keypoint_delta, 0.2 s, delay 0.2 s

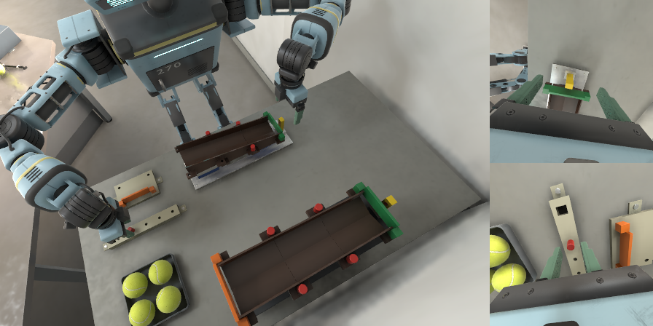R -411 735 171, 0 100 1, -44 -1 90, 36. L 96 654 537, 0 100 1, 45 1 -89, 104. Base. Camera 794, -6 89 46, 100 7 0

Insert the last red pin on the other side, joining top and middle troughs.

R501520500501500499501501499 L500500500 B500500500
